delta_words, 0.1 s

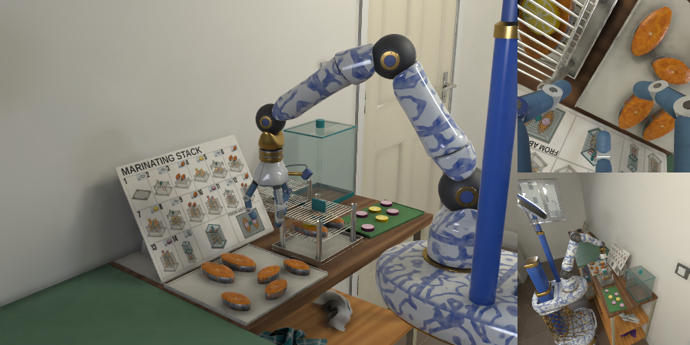R 25 579 1455, 0 100 2, -64 2 -77, 74, tips 0 -47 147, 38 22 147, -38 22 146. Base. Camera 704, 0 30 95, 100 1 0

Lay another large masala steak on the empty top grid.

R left 42 down 19 near 25 tipnear 1 ccw 1 open 4t500500500i502501500m498501500 B500500500
